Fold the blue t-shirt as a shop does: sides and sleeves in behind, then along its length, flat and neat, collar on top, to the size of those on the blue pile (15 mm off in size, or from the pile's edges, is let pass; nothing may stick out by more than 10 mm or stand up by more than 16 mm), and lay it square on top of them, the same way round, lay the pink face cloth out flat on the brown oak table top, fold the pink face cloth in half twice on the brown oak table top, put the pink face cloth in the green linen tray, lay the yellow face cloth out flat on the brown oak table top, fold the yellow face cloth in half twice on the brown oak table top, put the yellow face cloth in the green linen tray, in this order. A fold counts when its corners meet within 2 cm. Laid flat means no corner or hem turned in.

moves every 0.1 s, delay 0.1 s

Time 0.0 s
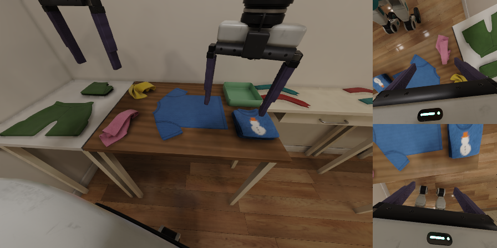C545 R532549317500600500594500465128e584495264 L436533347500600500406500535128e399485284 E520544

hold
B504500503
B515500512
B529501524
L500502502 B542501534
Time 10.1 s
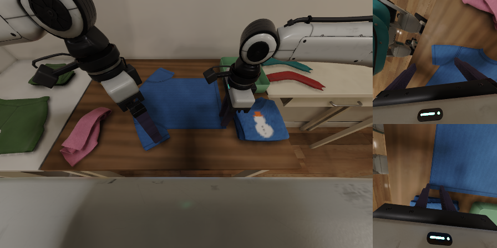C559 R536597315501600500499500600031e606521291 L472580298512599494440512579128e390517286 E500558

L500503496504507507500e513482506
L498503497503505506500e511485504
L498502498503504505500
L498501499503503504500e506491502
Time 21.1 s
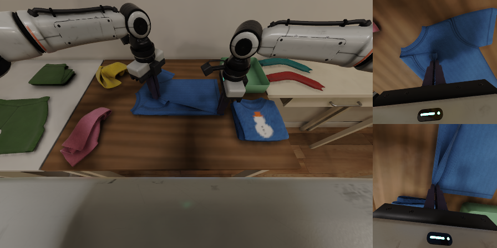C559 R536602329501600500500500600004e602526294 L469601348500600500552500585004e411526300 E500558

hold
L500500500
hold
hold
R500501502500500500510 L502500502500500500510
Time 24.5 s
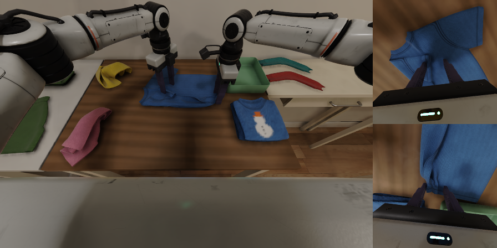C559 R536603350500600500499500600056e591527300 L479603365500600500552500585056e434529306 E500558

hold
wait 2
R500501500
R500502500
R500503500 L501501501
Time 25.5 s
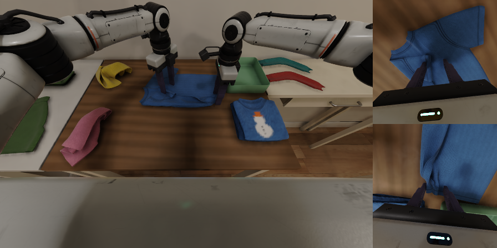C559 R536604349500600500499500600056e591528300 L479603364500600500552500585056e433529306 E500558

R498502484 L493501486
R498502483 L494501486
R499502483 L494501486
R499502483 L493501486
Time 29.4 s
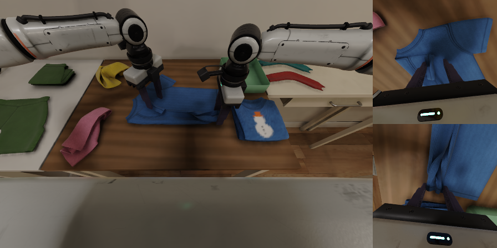C559 R533600322500600500499500600056e602526294 L468599340500600500552500585056e406526298 E500558

R504478497 L498479498
R504479498 L499481498
R503488498 L499489499
R501496500
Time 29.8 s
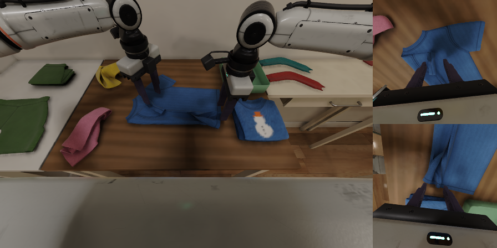C559 R535591321500600500500500600056e604522293 L467591339500600500552500585056e405522297 E500558

hold
L500500500
hold
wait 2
R500501499
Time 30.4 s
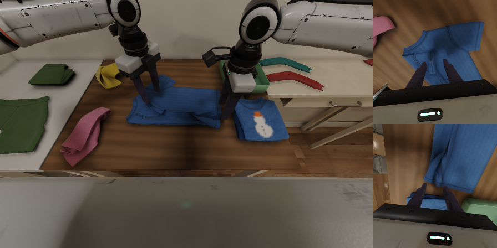C559 R535590321500600500499500600056e604522292 L467590339500600500552500585056e405522297 E500558

hold
hold
hold
R499502497500501500496 L513501503501504498493e507497503
R497503494500501500491e500499500 L527503506501507495486
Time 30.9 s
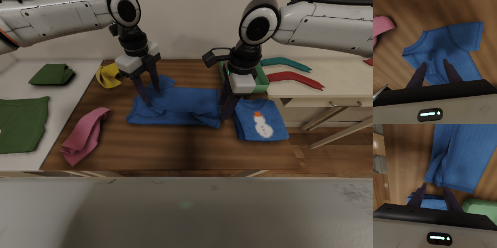C559 R535590321501600500500500600056e604522292 L468590339501600500553500585056e406521297 E500558

R497504493500501500500e500499500 L533504507501508495500
R497504493500502501487e501499499 L532504507502508495491
R497504493 L531504507502508494500
R498504493500501500495 L531504507502508494493
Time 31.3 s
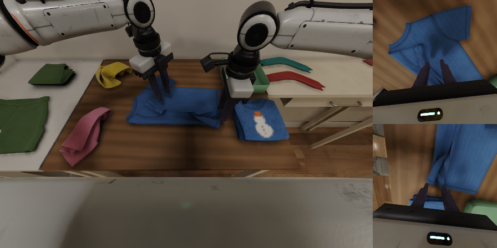C559 R534592318500600500502500600043e604521292 L482591342508600502563494578035e414523301 E500558

R497505493500502500500 L531504507502508494500
R497504493500502500496 L532503507502508494493
R497504493500501500500 L532503506502508494500
R497504493500501500495 L532503506502507494493
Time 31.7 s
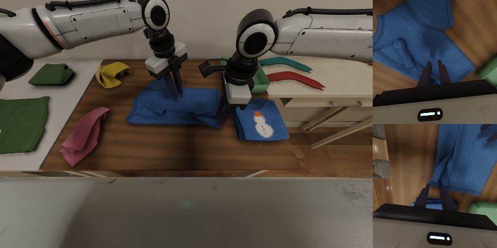C559 R532594315500600500504500600034e604522292 L494593345516599502570487570021e420526303 E500558

R497504493500502500500 L531504506501507494500
R497504493500502500496 L531503507501508494495e520506504
R497504492 L531504507502508494500e519505503
R497504493500501500495 L531504507502508494492e520507503
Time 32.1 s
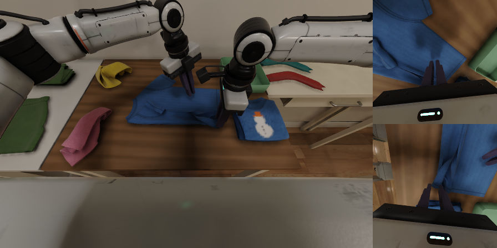C559 R531596312500600500507500600025e604523293 L508594348525597501577480561008e429530305 E500558

R497504493 L531503506502508494500e521507502
R498505493500501501500 L530504506502507495500
R499508496 L521508504501504497500
R500512498 L511512501
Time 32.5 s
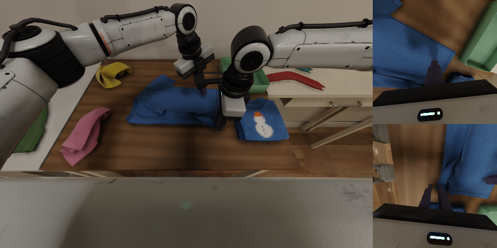C559 R530598309500600501508499600020e604523293 L522596350533594500581472551000e439533306 E500558

R499513499 L505514500
R499512500 L504513500
R500507500 L503508500
hold
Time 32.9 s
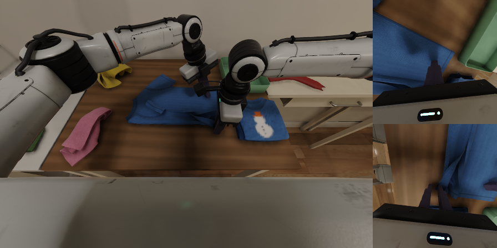C559 R530603308499600500508500600020e603526293 L525602351534594500582471550000e442536306 E500558

hold
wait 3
R500501500
R500502500 L500501500
R500502500
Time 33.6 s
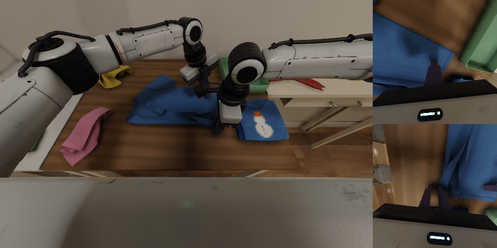C559 R530603308499600500508500600020e603527293 L526602351534594500582471550000e442536306 E500558

R500502500 L501501500
R500503500 L501501500
hold
L500501501
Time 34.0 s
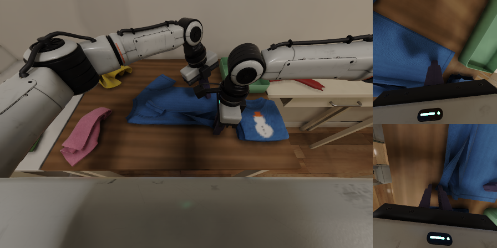C559 R530604308499600501508499600020e603527294 L526603351534594500582471550000e443537306 E500558

R501502500 L500502501
hold
L501501500
R500502500
hold
L500501500
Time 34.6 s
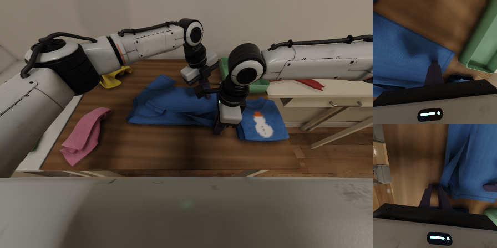C559 R530604308499600501508499600020e603527294 L526603351534594500582471550000e443537306 E500558

hold
R500502498
R500502494
R500502491
R500502490 L500502500
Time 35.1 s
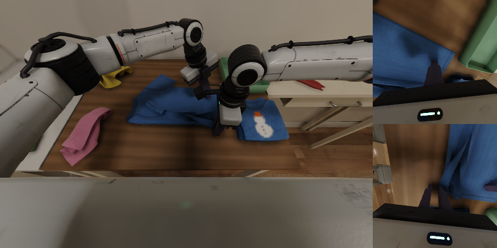C559 R530604307499600501508499600020e604527293 L526603351534594500582471550000e443537306 E500558

R500502490
R500502490
R500502490
R500502490
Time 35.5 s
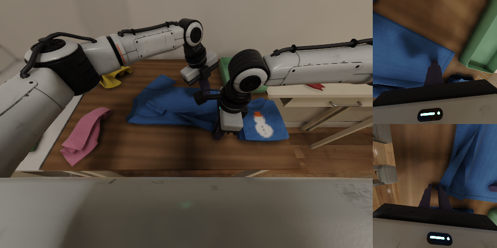C559 R529604303499600501508499600020e604527293 L526603351534594500582470550000e443537306 E500558

R500503490
R500502490
R500502490
R500503490
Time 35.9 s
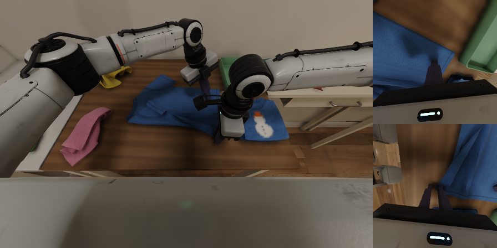C559 R529604299499600501508499600020e604527293 L526603351534594500582470550000e443537306 E500558

R500502490
R500502490
R500503492
hold
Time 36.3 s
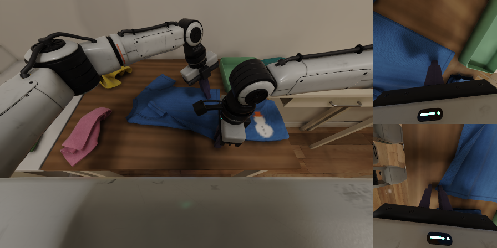C559 R529604295499600501508499600020e604527293 L526603351534594500582470550000e443537306 E500558

hold
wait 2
R500498499
R501495500
R501496503500501499503
